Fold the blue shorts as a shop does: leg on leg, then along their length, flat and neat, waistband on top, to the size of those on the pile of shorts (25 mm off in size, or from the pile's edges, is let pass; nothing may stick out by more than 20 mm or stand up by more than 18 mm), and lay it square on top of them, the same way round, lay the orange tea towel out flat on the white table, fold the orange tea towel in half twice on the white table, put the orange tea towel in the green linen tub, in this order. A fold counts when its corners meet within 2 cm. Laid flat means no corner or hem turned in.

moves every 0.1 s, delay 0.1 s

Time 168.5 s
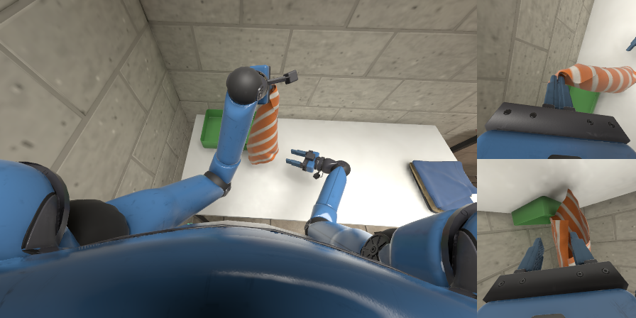C562 R563686356422538549446500416051e565647262 L523592371537557574503578438002e480630298 E505562

hold
hold
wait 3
R500497499e500497500 L500496500e500496501
R500491500e500491500 L500490500e500490501
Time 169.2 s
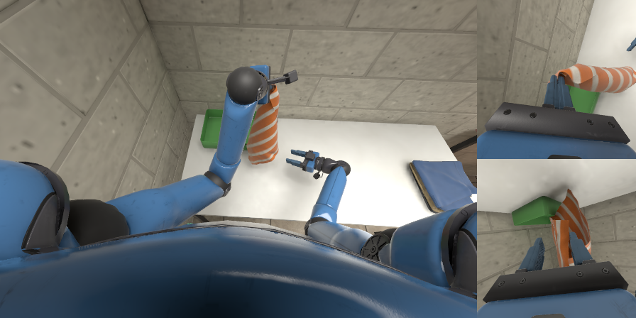C562 R563686355422538550446500416051e565647262 L523592371537557574503578438002e480630298 E505562

R500487500e500487500 L500487499e500487500
R499490500e500489500 L500490499e500489500
R499496499
hold
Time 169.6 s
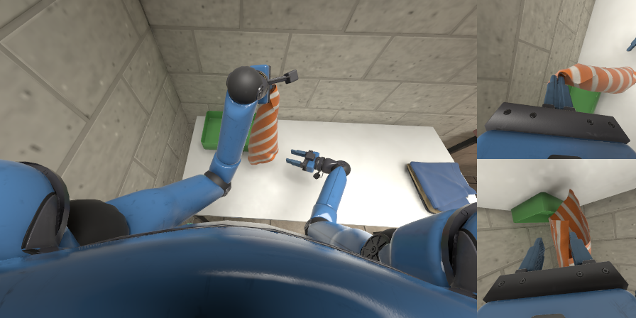C562 R563686356422538550446500416051e565647262 L523592371537557573503578438002e480630298 E505562

hold
hold
hold
B500499500
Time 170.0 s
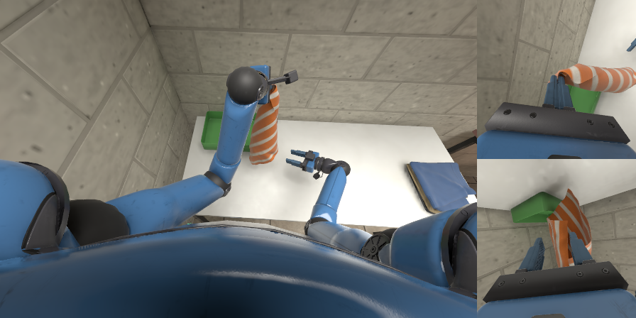C562 R563686355422538549446500416051e565647261 L523592371537557574503578438002e480630298 E505562

B498495500
B496491500
B494486500
B493481500
